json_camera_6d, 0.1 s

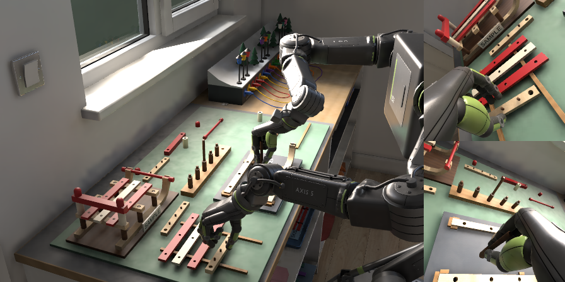R 138 53 1308, -8 93 36, -73 -30 62, 0, tips 15 37 124, 16 55 126, 6 45 63, -10 42 57, -22 42 51. L 21 236 1099, -1 92 40, 92 16 -35, 23, tips 15 -28 124, 23 -66 125, 6 -66 125, -10 -40 66, -21 -39 59. Base. Camera 763, -2 -89 -46
{"right": {"position": [0.138, 0.053, 1.308], "rotation": [-0.681, 0.217, -0.699, -0.728, -0.302, 0.616], "gripper": 0.000, "thumb": [0.015, 0.037, 0.124], "index": [0.016, 0.055, 0.126], "middle": [0.006, 0.045, 0.063], "ring": [-0.010, 0.042, 0.057], "little": [-0.022, 0.042, 0.051]}, "left": {"position": [0.021, 0.236, 1.099], "rotation": [0.389, -0.367, 0.845, 0.921, 0.162, -0.353], "gripper": 0.023, "thumb": [0.015, -0.028, 0.124], "index": [0.023, -0.066, 0.125], "middle": [0.006, -0.066, 0.125], "ring": [-0.010, -0.040, 0.066], "little": [-0.021, -0.039, 0.059]}, "base": [0.000, 0.000, 0.000]}

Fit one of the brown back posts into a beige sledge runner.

{"right": {"position": [0.156, 0.072, 1.274], "rotation": [-0.628, 0.233, -0.743, -0.775, -0.271, 0.570], "gripper": 0.000, "thumb": [0.017, 0.049, 0.120], "index": [0.018, 0.044, 0.122], "middle": [0.006, 0.045, 0.063], "ring": [-0.010, 0.042, 0.057], "little": [-0.021, 0.042, 0.051]}, "left": {"position": [0.021, 0.236, 1.099], "rotation": [0.389, -0.367, 0.845, 0.921, 0.162, -0.354], "gripper": 0.023, "thumb": [0.015, -0.028, 0.124], "index": [0.023, -0.065, 0.125], "middle": [0.006, -0.066, 0.125], "ring": [-0.010, -0.040, 0.065], "little": [-0.022, -0.039, 0.060]}, "base": [0.000, 0.000, 0.001]}
